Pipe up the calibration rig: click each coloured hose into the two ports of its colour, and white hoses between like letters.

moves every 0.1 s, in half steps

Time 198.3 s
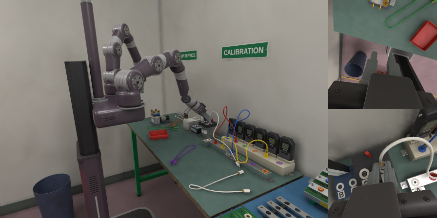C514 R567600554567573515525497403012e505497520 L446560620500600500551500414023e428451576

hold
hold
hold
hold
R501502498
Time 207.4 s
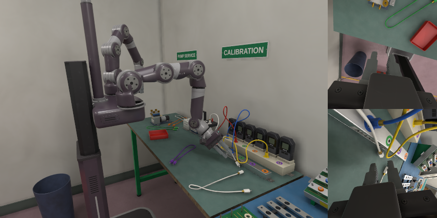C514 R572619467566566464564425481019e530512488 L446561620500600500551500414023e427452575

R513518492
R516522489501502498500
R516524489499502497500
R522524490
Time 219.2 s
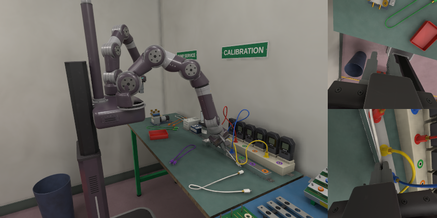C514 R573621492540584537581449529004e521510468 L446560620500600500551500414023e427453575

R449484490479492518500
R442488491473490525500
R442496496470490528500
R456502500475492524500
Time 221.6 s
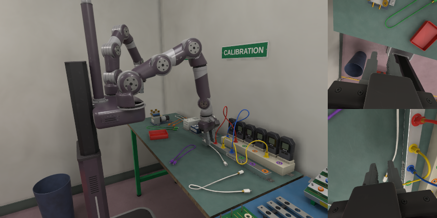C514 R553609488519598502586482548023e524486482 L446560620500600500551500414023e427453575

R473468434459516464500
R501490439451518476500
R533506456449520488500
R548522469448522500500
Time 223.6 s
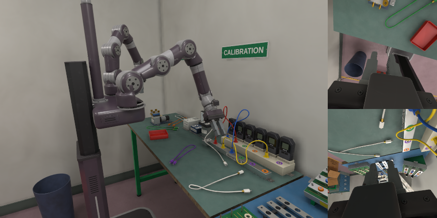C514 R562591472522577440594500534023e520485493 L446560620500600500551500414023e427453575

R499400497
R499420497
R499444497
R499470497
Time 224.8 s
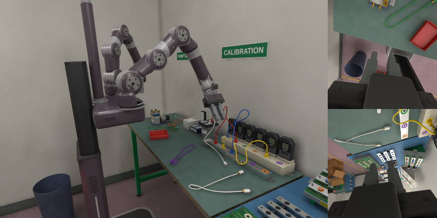C514 R560574473518579441597496525023e512473490 L446560620500600500551500414023e427453575

R470524520523542488500
R465528529528554486500
R461530536533568483500
R460532546535580482500
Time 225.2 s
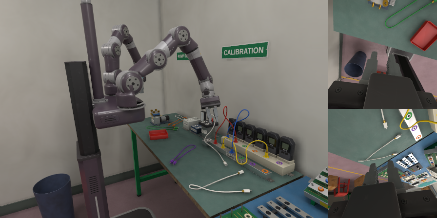C514 R553580479506588453597484484023e513473490 L446560620500600500551500414023e427453575

R460532556536592480500
R466530567538604481500
R473526575537616483500
R485522584537628485500
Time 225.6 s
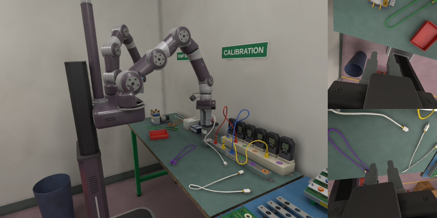C514 R546587494494598479554486417023e514474489 L446560620500600500551500414023e427453575

R497516585537638489500
R510508585536650493500
R526502580535658497500
R542496571535662503500
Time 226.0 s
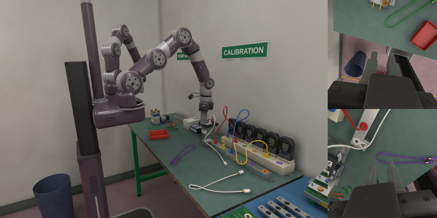C514 R549590512496599512450508414023e515475489 L446560620500600500551500414023e427453575

R553492555537666508500
R565490538537674514500
R570488517538678519500
R570490500539674521500
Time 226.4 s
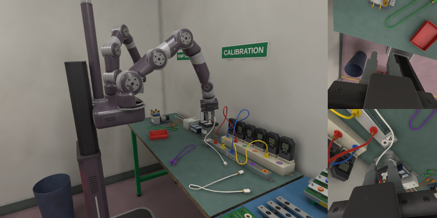C514 R562588521517593531404509526023e516476488 L446560620500600500551500414023e427453575

R566492479541674524500
R559496460541672524500
R555502442537670521500
R547508421529672514500
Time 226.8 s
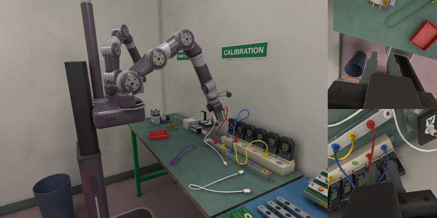C514 R575588513538590522500476597023e517478487 L446560620500600500551500414023e427453575

R532510401513660506500
R512506392492638499500
R491496398473604500500
R479486411464576501500
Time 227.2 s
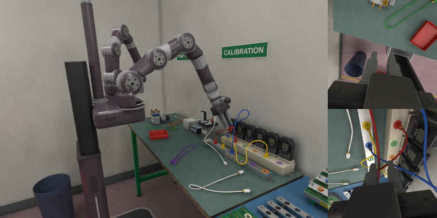C514 R578589492538590478582478552023e518481489 L446560620500600500551500414023e427453575

R471478427461556502500
R465472440461544504500
R463468452462536507500
R464468463466530508500
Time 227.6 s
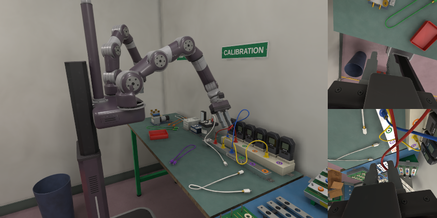C514 R571584479522580444597490524023e519484493 L446560620500600500551500414023e427453575

R464468469470526507500
R466470476475522506500
R470474484479518506500
R477480488484514505500
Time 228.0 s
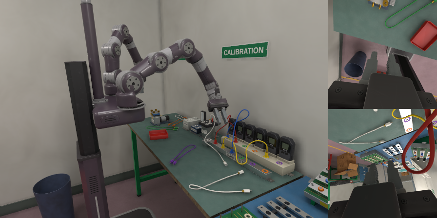C514 R564578474507569428600498509023e519487495 L446560620500600500551500414023e427453575

R484486492489508503500
R491492495493504502500
R497496497497502501500
hold
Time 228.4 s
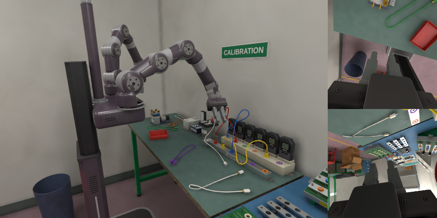C514 R562577473503565424600500504023e519488496 L446560620500600500551500414023e427453575

hold
R504528501
R509562505503500499500
R515596507
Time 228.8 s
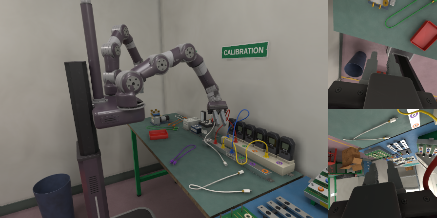C514 R563583474503565424600500504023e521494497 L446560620500600500551500414023e427453575

R517616506
R511630504
R508626502
R504600501
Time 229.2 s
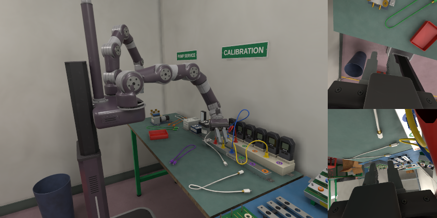C514 R567609475502565424600500503023e526518499 L446560620500600500551500414023e427453575

R501570498
R499536497
R498512499
hold
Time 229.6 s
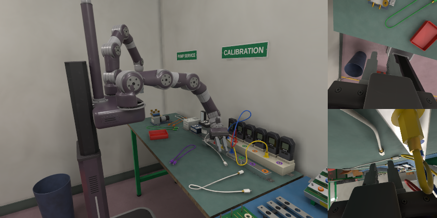C514 R567619475503566425600500504023e526528499 L446560620500600500551500414023e427453575

hold
R499502496
R501514485
R500526475
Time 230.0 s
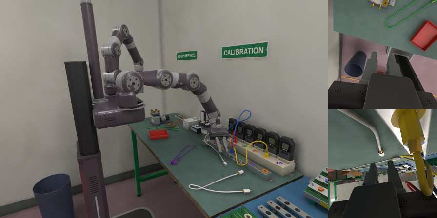C514 R567620474503566425600500504023e526529499 L446560620500600500551500414023e427453575

R501532471
R499534470
R500528473
R499520479
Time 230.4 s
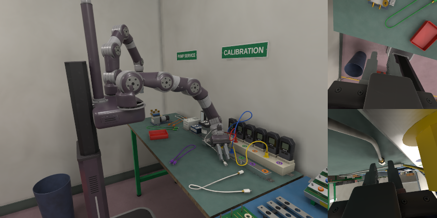C514 R567627468503566425600500504023e527535495 L446560620500600500551500414023e427453575

R499512489
R499506496
hold
hold
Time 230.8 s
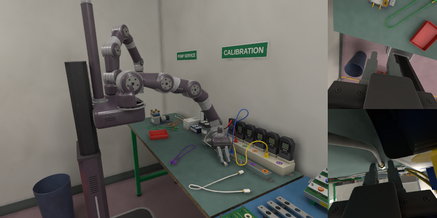C514 R567629467503566425600500504023e527537494 L446560620500600500551500414023e427453575

R498498499
hold
hold
hold
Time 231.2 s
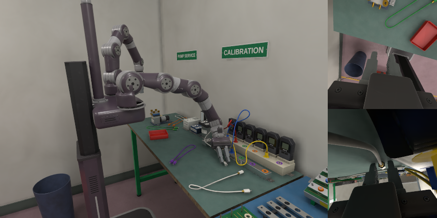C514 R567629467503566425600500504023e527536494 L446560620500600500551500414023e427453575

hold
hold
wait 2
R498498499500500500477
hold
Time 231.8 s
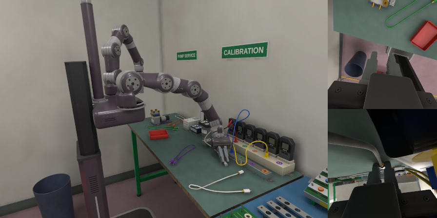C514 R567629467503566425600500504012e527536494 L446560620500600500551500414023e427453575

hold
hold
R497496497
R481480494
R461462491499498502500
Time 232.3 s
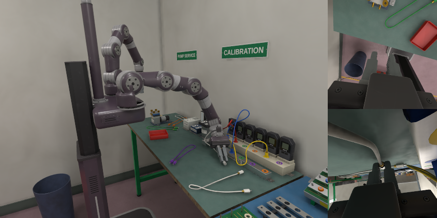C514 R565627467504566425600500505012e527533495 L446560620500600500551500414023e427453575

R449456494494480511500
R446460499487458521500
R452466505482446528500
R462470513481442532500
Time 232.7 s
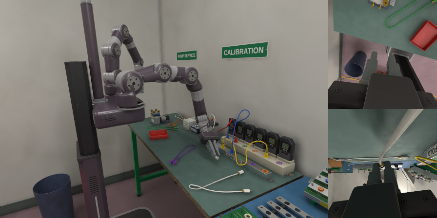C514 R554619467518560422592517535012e524520500 L446560620500600500551500414023e427453575

R470472520479442531500
R477474524477442530500
R483474526477444530500
R487476527475444530500
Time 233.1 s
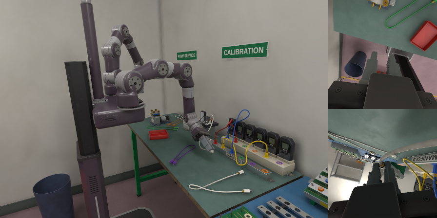C514 R550613473539554425562544564012e518515509 L446560620500600500551500414023e427453575

R489476528473444531500
R492478531473444531500
R496478532472446529500
R498480533470446528500
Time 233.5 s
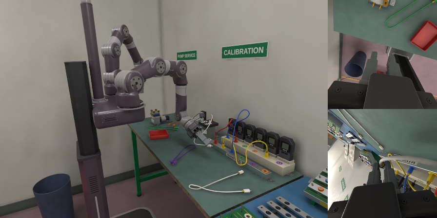C514 R549609481557550434520569570012e512512515 L446560620500600500551500414023e427453575

R501480536470446528500
R504480539468448527500
R507480544468448527500
R510482547467446525500
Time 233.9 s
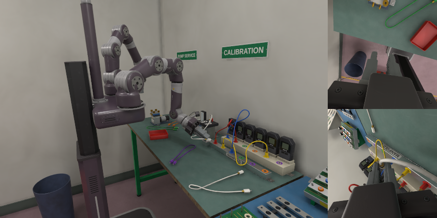C514 R550605490570549448478584550012e507508518 L446560620500600500551500414023e427453575

R511484550465446524500
R512484552465446522500
R512484552465446522500
R513486551463446522500
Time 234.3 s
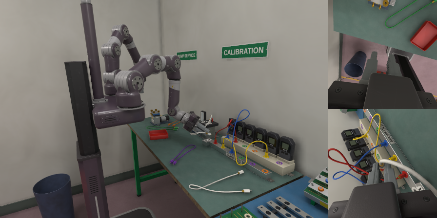C514 R553601502579550466451586511012e504504520 L446560620500600500551500414023e427453575

R514486549464446520500
R512488548465446518500
R509490543463446517500
R510492541463446515500
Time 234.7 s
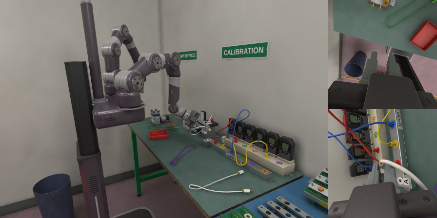C514 R555599513583554484444576466012e504500519 L446560620500600500551500414023e427453575

R509494537461444515500
R508494532462442513500
R508498528463442511500
R505502525463442509500e523486482 Le500502500
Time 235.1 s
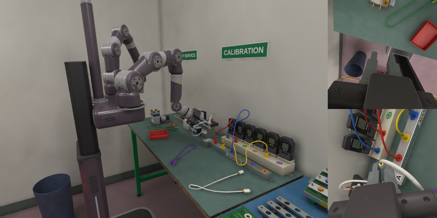C514 R557599520580559503462555425012e506496516 L446560620500600499551500414023e427453575

R504504520464442507500
R502508513466442508500
R498510512467442506500
R496512511467442504500
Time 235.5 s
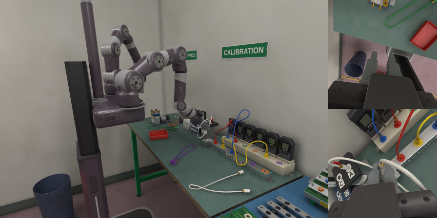C514 R557601524572566520499530405012e511494510 L446560620500600500551500414023e427453575

R496518513465440503500
R499524515468440502500
R503532518470438501500
R506538519473440500500
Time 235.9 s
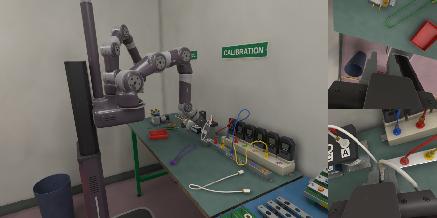C514 R558607528560573533542507410012e516495505 L446560620500600500551500414023e427453575

R510542516479456499500
R511538512489476501500
R506524506496490501500
hold
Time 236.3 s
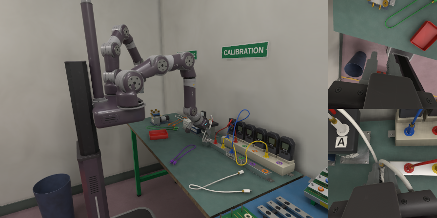C514 R560614530554576537557500418012e520502503 L446560620500600500551500414023e427453575

hold
hold
R502508494
R504518493498500499500
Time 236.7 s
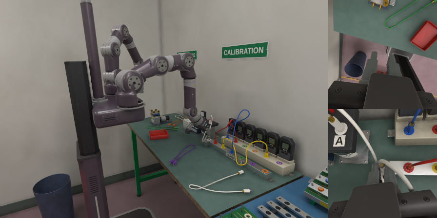C514 R560616530554576537557500418012e520503503 L446560620500600500551500414023e427453575

R502518494
R499514496
R499506497
hold
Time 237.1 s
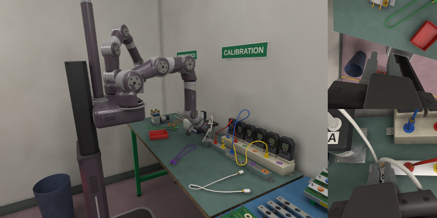C514 R561618529554576536557499418012e521506503 L446560620500600500551500414023e427453575

hold
R499502497
R501504498
R501508498
R499510497
